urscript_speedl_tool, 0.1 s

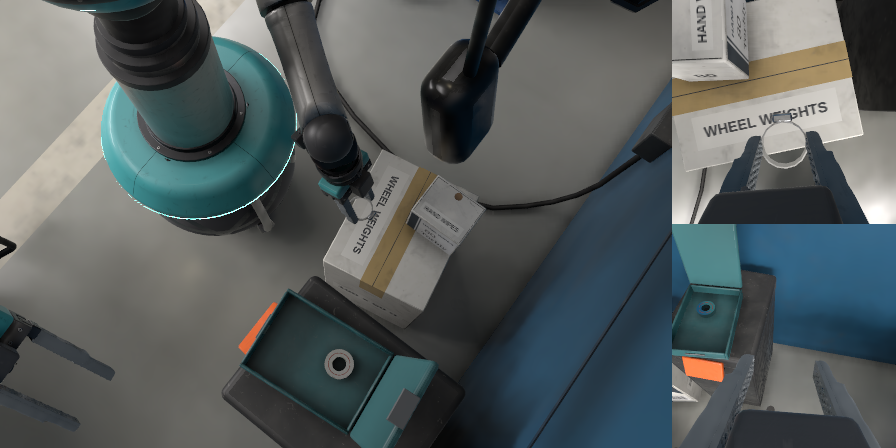R -278 739 -3, 62 68 -39, -53 -1 -85, 52. L 38 1057 306, 22 96 -15, -57 0 -82, 38. Camera 1473, 0 97 25, 100 0 0

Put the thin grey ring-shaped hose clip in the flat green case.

speedl(in_tool([0.000, 0.000, 0.000, 0.00, 0.00, 0.00]), a=5) # right
rq_move(88) # right
speedl(in_tool([0.109, 0.042, -0.201, -0.05, -0.06, -0.04]), a=5) # left
rq_move(158) # left
